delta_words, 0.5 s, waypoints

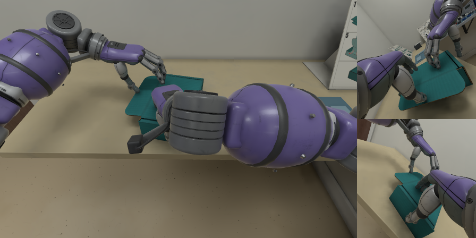R -37 315 292, -8 95 29, -28 -30 91, 78, tips 15 0 125, 21 93 126, 4 94 126, -13 92 121. L -85 289 403, 44 90 -2, -90 44 3, 68, tips 15 -6 125, 21 -89 126, 4 -89 125, -13 -90 122. Base. Head 0 47. Camera 1143, 0 73 68, 100 0 0

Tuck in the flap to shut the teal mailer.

R right 28 up 37 away 4 tipaway 2 ccw 10 tipleft 1 close 14t500507500i500493499m500491499r500492500 L down 11 tipright 2 open 2t499501500i500500500m500501500r500500500 B500500500
